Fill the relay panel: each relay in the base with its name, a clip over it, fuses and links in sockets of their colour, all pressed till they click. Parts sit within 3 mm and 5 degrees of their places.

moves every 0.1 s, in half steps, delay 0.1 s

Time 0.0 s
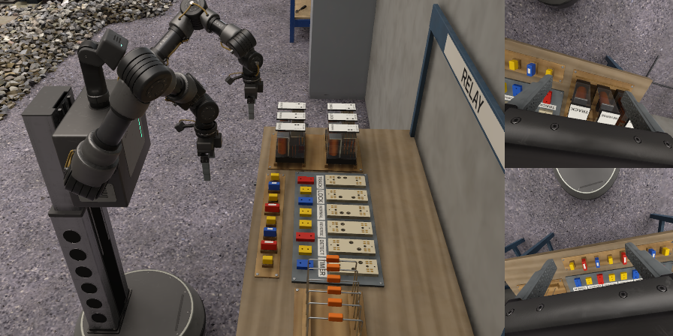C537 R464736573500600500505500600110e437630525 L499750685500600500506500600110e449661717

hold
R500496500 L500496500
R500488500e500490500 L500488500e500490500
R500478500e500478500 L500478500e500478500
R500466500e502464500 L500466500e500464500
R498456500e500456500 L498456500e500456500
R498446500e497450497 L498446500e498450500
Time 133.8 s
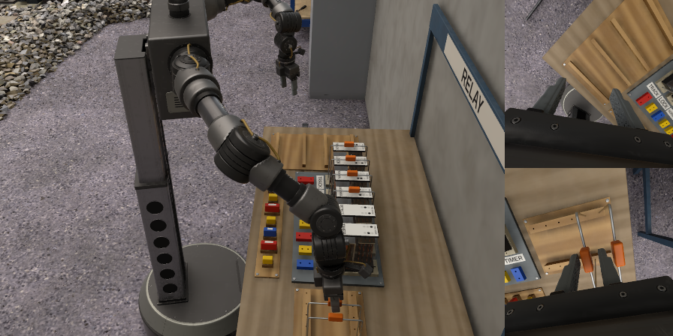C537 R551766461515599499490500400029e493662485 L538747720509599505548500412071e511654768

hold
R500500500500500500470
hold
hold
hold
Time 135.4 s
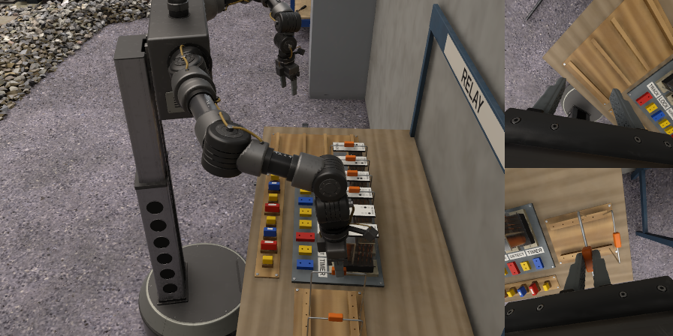C537 R553738468516599498490500400012e485655482 L537747720509599505548500412071e511654768

R531430591
R534442598
R536454604
R537462609e551466522
R539468611e554458524
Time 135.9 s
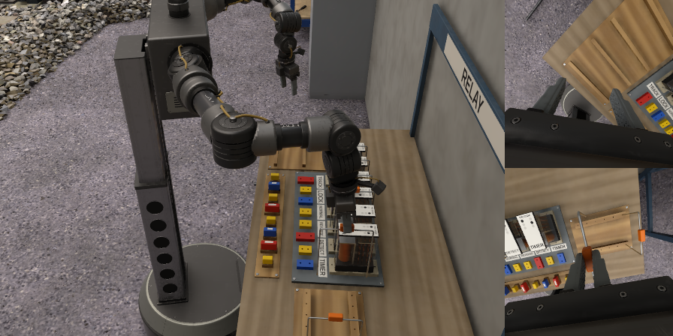C537 R560723491515599498490499400012e490651483 L538747720509599505548500412071e511654768

R537474609e557454529
R538480613e560454534
R536484613e567458541
R538488613e568462546
R538492613e571472551
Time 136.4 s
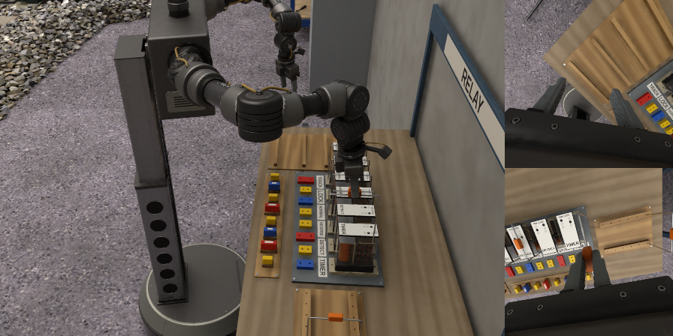C537 R569718518515599498490499400012e504640491 L538747720509599505548500412071e511654768

R538494613
R537496611
R537500609
R534506598
R524522575
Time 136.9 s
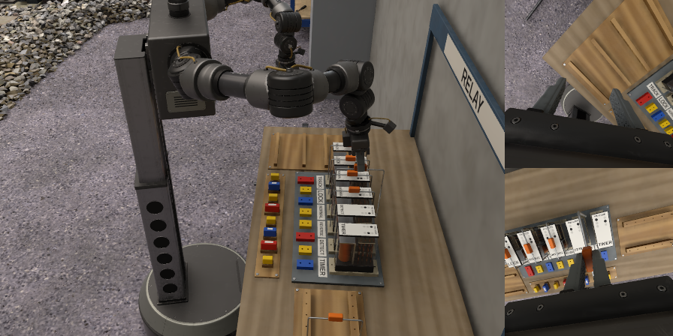C537 R577717545515599498490500400012e522635506 L538747720509599505548500412071e511654768

R516542547
R506572518
R502598502
R498616498
R500618498
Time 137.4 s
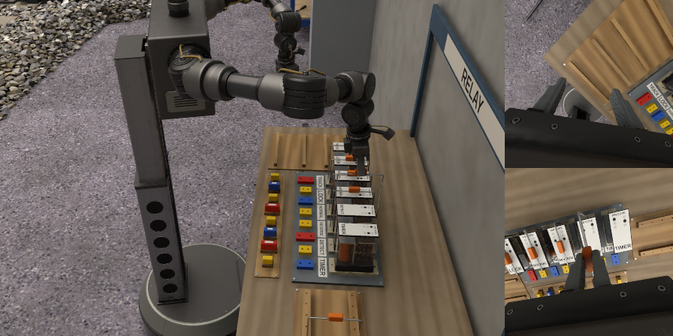C537 R580733554515599498490500400012e530641514 L538747720509599505548500412071e511654768

R500612500
R498604500
R498584500
R498558500
R498530500
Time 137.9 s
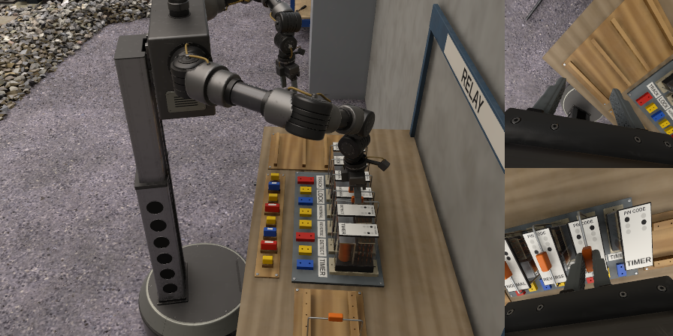C537 R580758554515599498490500400012e534657516 L538748720509599505548500412071e511654768

hold
R500500500
hold
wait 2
R500504500
R500510502
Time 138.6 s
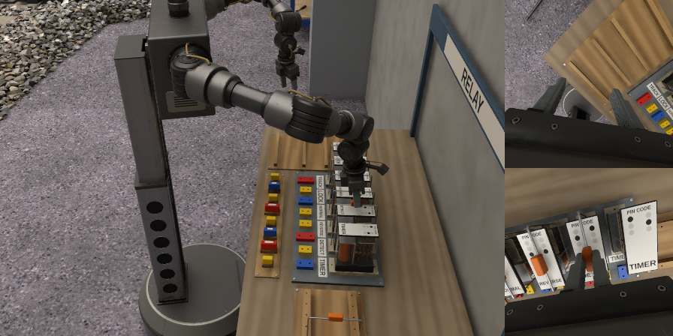C537 R580760554515599499490500400012e534660517 L538747720509599505548500412071e511654768

R500518502
R500526500e505512507
R500532498e506512510
R500532500
R500532500
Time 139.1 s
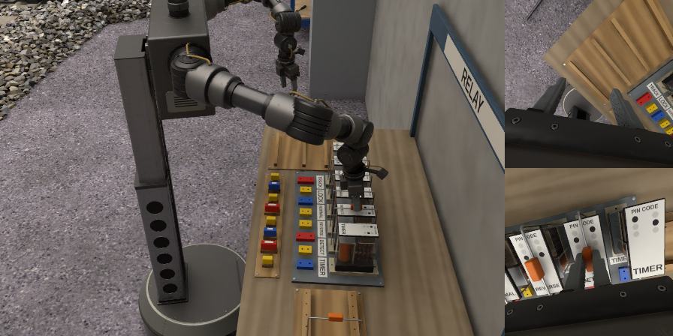C537 R580765554515599499490500400012e535662518 L538747720509599505548500412071e511654768

R500538500
R500542500
hold
R498532498
R498520498
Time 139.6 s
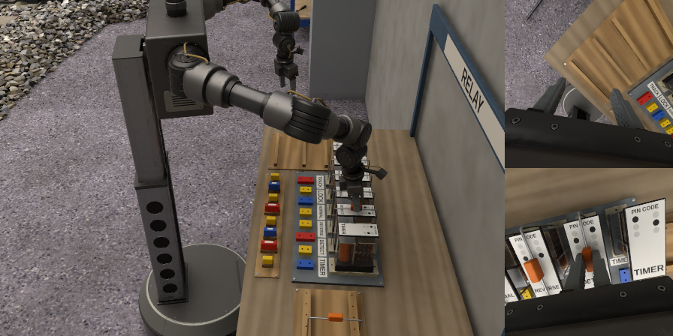C537 R580765554517599498490500400012e535662519 L536747721509599505548500412071e511654767

R498510500
R498504500
R500502500
hold
hold
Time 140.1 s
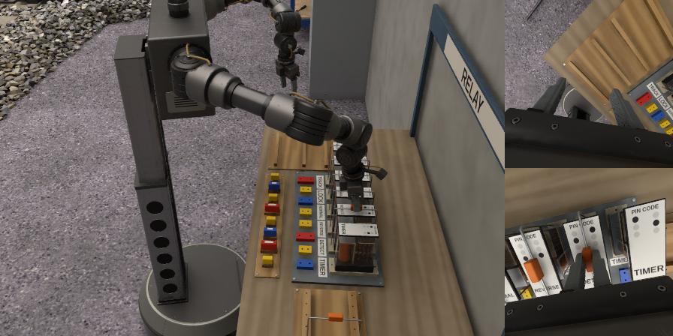C537 R580765554517599498490500400012e534662518 L538747720509599505548500412071e511654768

hold
hold
R500502500499500504517
hold
hold
R500500500502500502500
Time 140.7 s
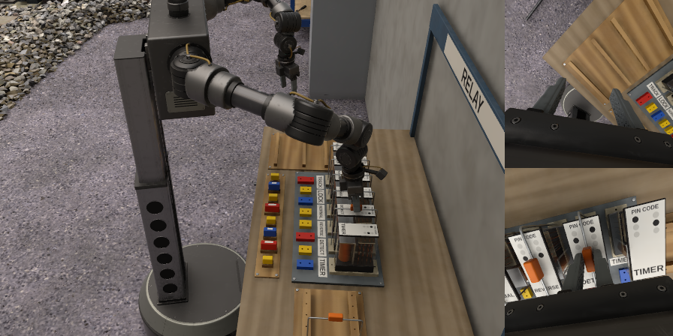C537 R580765554516599498490500400024e535662518 L537747720509599505548500412071e511654768

hold
hold
R498488500
R500466500
R495458487
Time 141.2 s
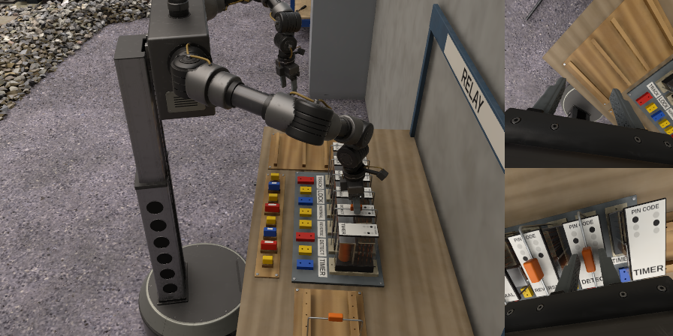C537 R580764554515599499490500400029e535661518 L538747720509599505548500412071e511654768

R486468460
R475484429
R468494403
R464498387
R463500383e432492436
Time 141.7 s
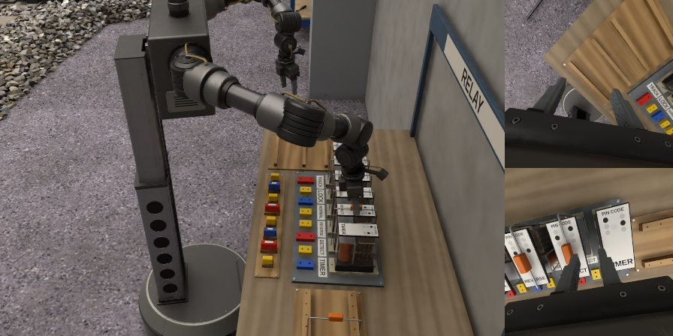C537 R577758542515599499490500400029e527657508 L538748720509599505548500412071e511654768

R462500385
R464498387
R462498387
R464498385
R463500383
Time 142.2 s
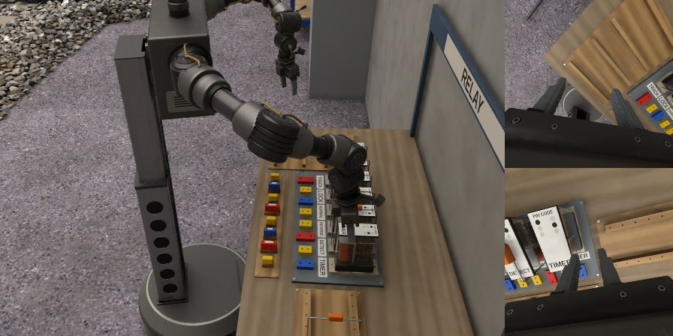C537 R568758514515599499490500400029e510656494 L538747720509599505548500412071e511654768

R463500383
R462500387
R462500387
R464502385
R464502385
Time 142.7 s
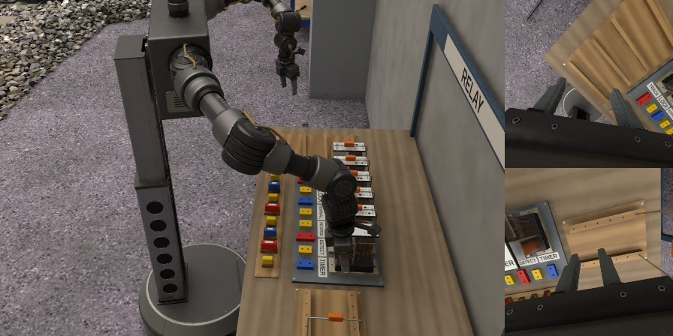C537 R560758488515599499490500400029e496658486 L538747720509599505548500412071e511654768

R464502387
R464500387
R469504401
R476512423
R486526454
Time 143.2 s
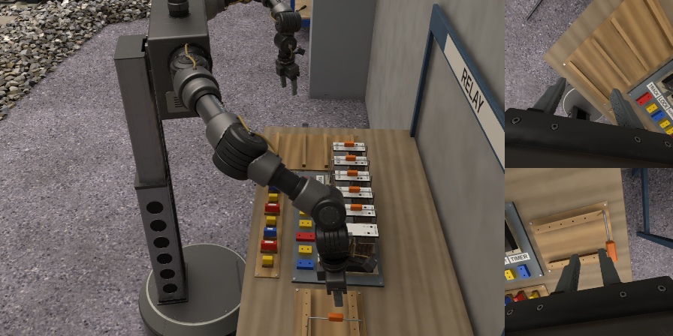C537 R551758458515599499490501400029e492660484 L538747720509599505548500412071e511654768

R492538480
R499536496
R500522500
hold
hold
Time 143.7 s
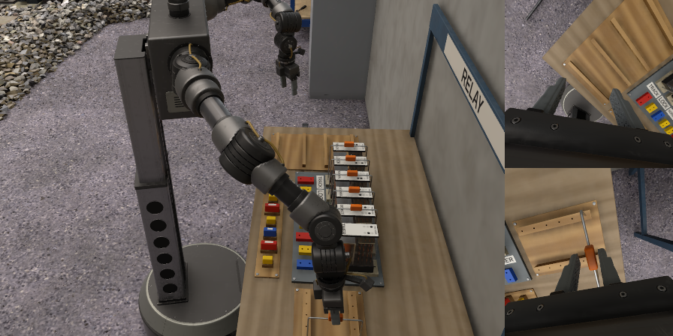C537 R549765451515599499490500400029e496664486 L538747720509599505548500412071e511654768

hold
hold
R500500500500500500470
hold
hold
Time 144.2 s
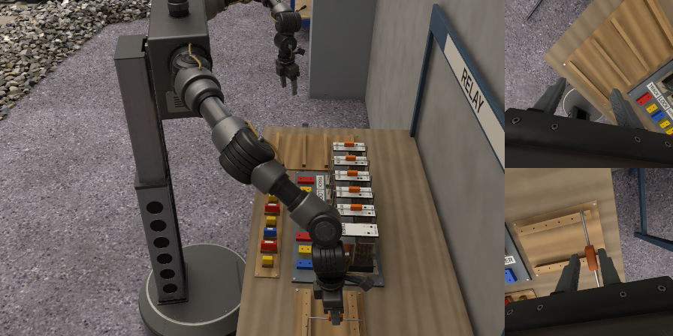C537 R549766451515599499490500400027e496664486 L538747720509599505548500412071e511654768

hold
R500494502
R500474502
R502448502
R503416505
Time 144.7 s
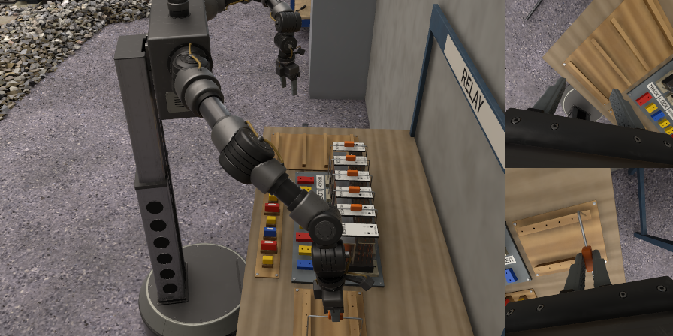C537 R549764452515599498490500400012e495663486 L538747720509599505548500412071e511654768

R503394513
R508388528
R515390542
R523402561
R529412574
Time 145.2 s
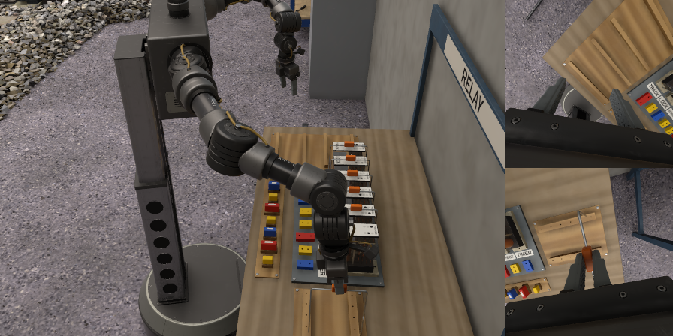C537 R551740456515599498490500400012e487655483 L537747720509599505548500412071e511654768

R534428587
R536438598
R538450605
R540460607
R543470610e545466520
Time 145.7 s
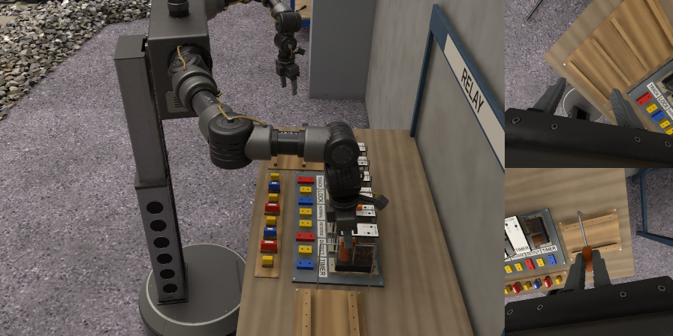C537 R558723477515599498490499400012e489650483 L538747720509599505548500412071e511654768

R543478610e548460523
R541482610e553458528
R541486612e560462534
R541490612e563464539
R543494612
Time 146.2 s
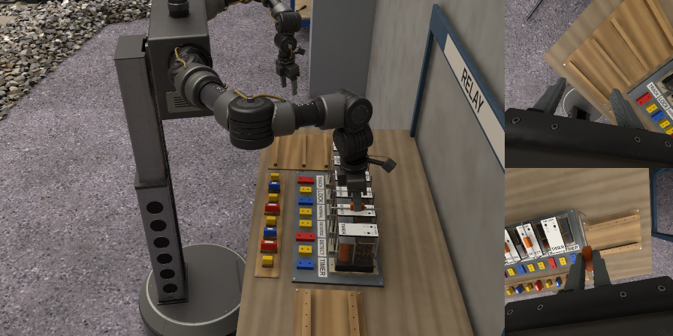C537 R568717504515599498490499400012e501642489 L538747720509599505548500412071e511654768

R540500607
R537504599
R527520574
R516542547
R506574520
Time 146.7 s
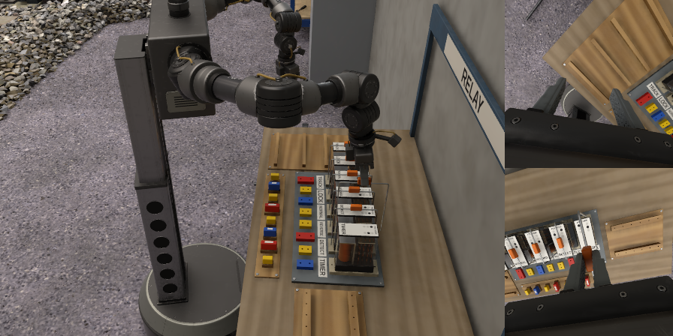C537 R577718529515599498490500400012e516637500 L538748720509599505548500412071e511654768

R501598504
R499616496
R500618498
R498614500
R498604500
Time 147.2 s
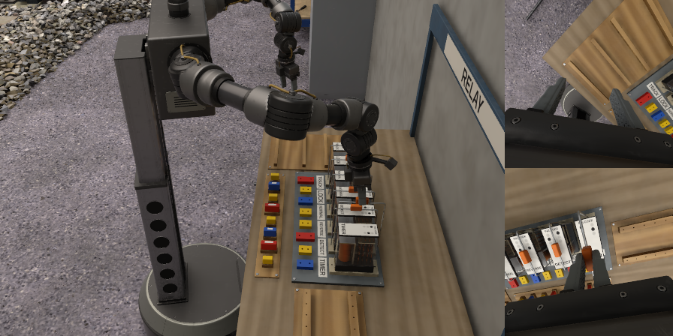C537 R578741531514599499490500400012e521648502 L538747720509599505548500412071e511654768

R498582500
R498560500
R500532498
hold
hold
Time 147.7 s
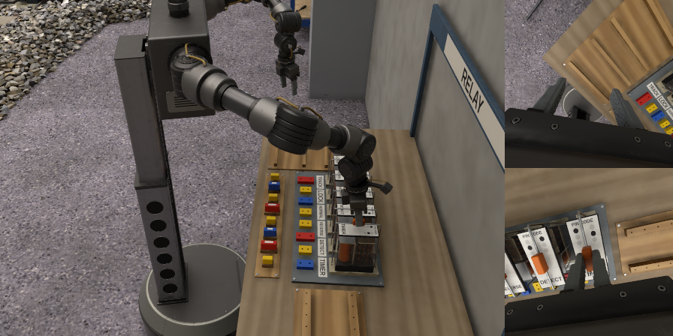C537 R578760531515599499490500400012e523659505 L538747720509599505548500412071e511654768

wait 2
R500504502
R500510502498500500500
R500518502
R500526500
R500530500
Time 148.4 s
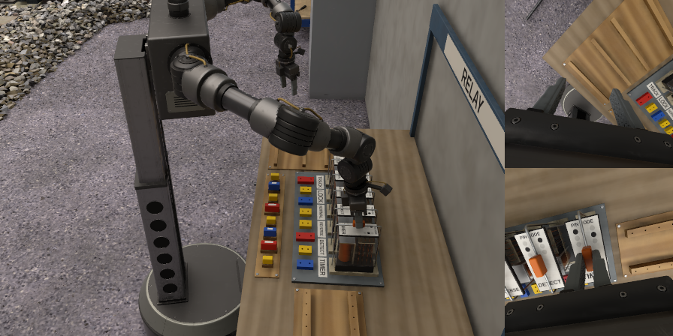C537 R578762532515599498490500400012e524660505 L538747720509599505548500412071e511654768

R500532500e510514510
R498530500e507510508
R498538498
R498542498
hold
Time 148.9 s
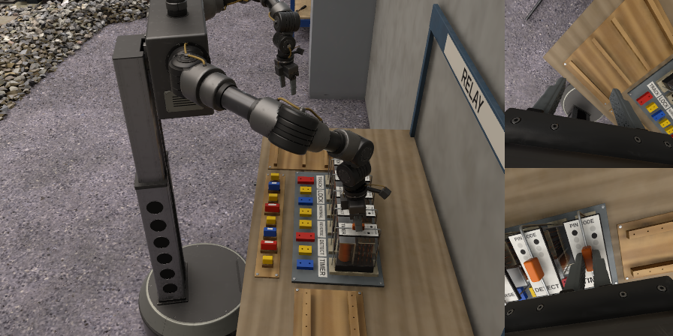C537 R578765532516599498490499400012e525661507 L537747721509599505548500412071e511654768

R498532498
R498518498
R498510498
R498502500
hold
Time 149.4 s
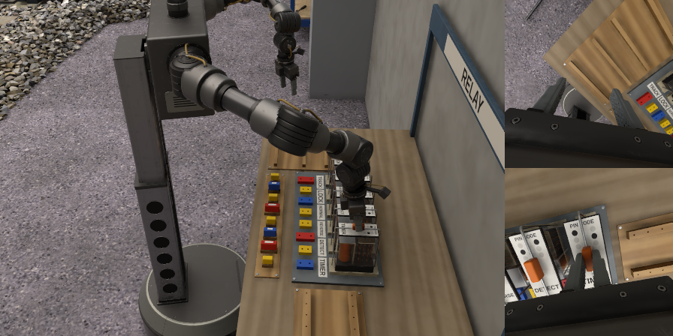C537 R578765532517599498490499400012e524661506 L537748720509599505548500412071e511654768

hold
hold
hold
R500502500501500504519
hold
hold
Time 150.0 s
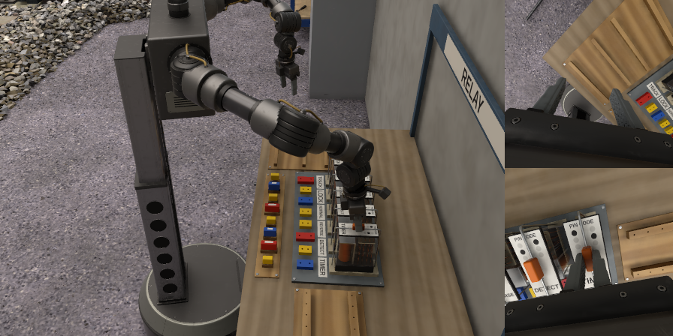C537 R578765531516599498490500400012e524661506 L537747720509599505548500412071e511654768

hold
R498500500
hold
R498494500
R500476500
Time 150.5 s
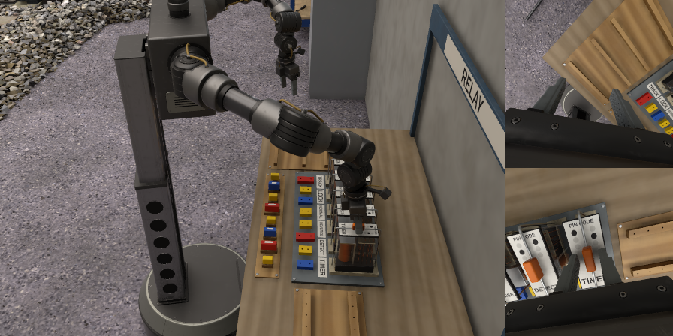C537 R578765531515599498490500400031e525661506 L538747720509599505548500412071e511654768

R497458503
R478458516
R450474530
R424488547498500498500
R407496557499500494500
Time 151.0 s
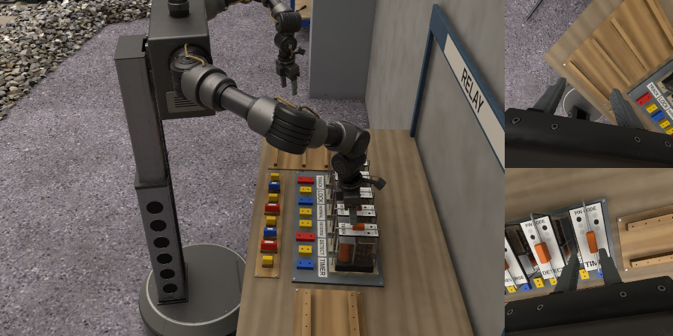C537 R572758535515599498490500400031e522657503 L538748720509599505548500412071e511654768

R400502562500500492500e480502481
R398508563499500494500e493508494
R398514563499500494500e505516507
R400520564499500494500e517526514
R401528560499500494500e531532527
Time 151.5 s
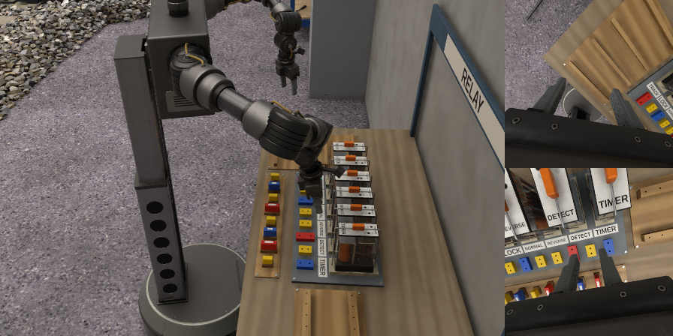C537 R547759550522598497490499401031e519659500 L538747720509599505548500412071e511653768

R405532561499500494500e544546543
R405544559499500494500e546574553
R410556556500498492500e546592572
R419572550500500492500e541604583
R431584544499500494500e523610579
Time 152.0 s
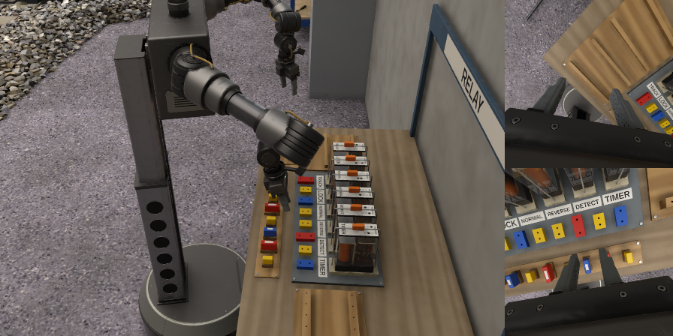C537 R524770564528596497490500400031e528673512 L538747720509599505548500412071e511654768

R445598537499500496500e473624531
R455606529e427614480
R471606512500500498500e400584443
R487598501e409556447
R500580498e443536471
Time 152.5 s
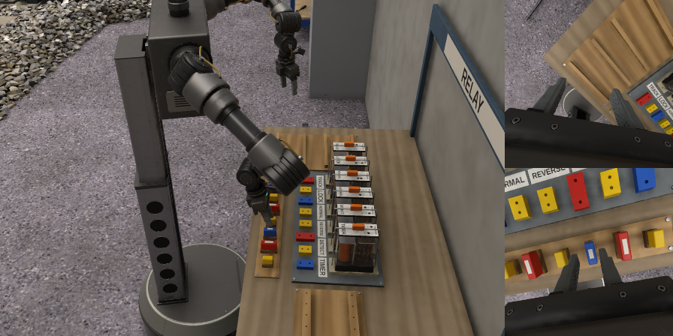C537 R512794571530595496490499401031e520700517 L538748720509599505548500412071e511654768

R506560501500498498500
R507536504
hold
R502502498502500498500
hold
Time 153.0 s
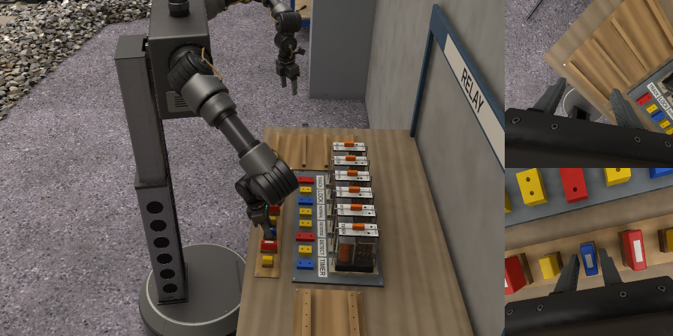C537 R512805571531595496490499400031e513706515 L538748720509600505548500412071e511654768

R500500498
hold
hold
hold
R500500502
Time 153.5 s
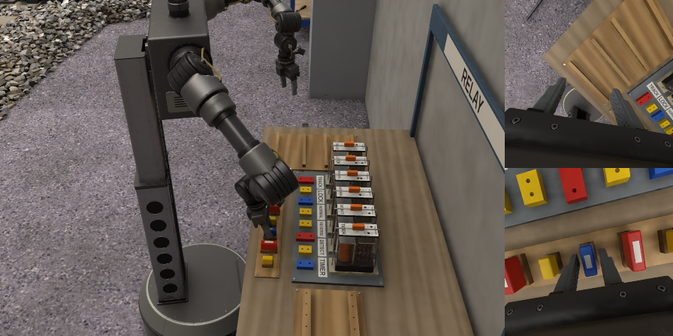C537 R513805570531595497490500400031e513705514 L538748720509599505548500412071e511654768

R500500502
hold
hold
R500500500500500500476
hold
hold
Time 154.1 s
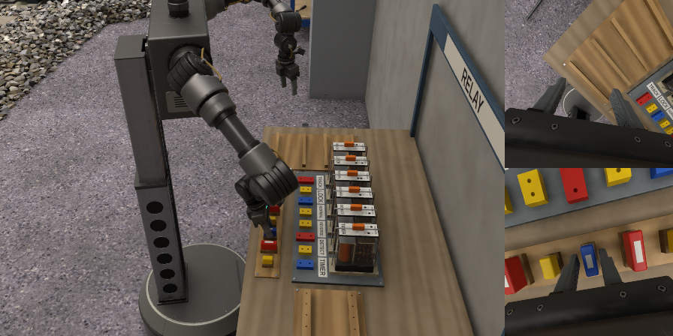C537 R513805571532595497490500400031e513706515 L538747720509599505548500412071e511654768

hold
hold
hold
R500498500
R500480500
R502456498
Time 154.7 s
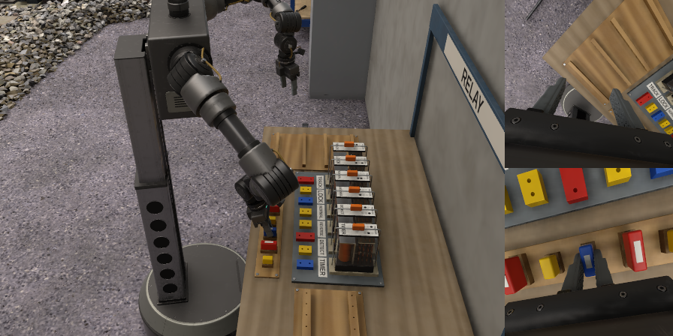C537 R513805571532595497490500400017e513705514 L538747720509599505548500412071e511654768

R512440484
R527438463
R547454435
R562478415
R573496402
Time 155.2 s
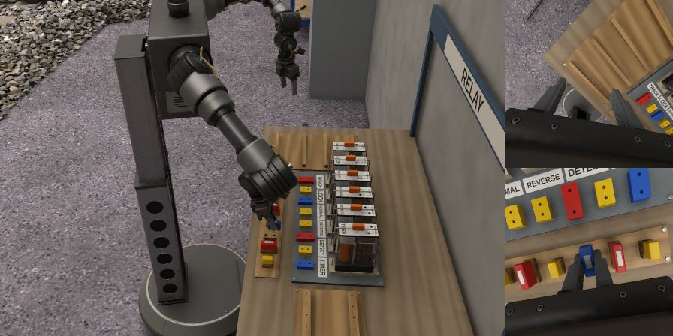C537 R517793565532595497490500400017e512696506 L538748720509599505548500412071e511654768

R576502400
R573510404
R568518409
R551528429
R532534456
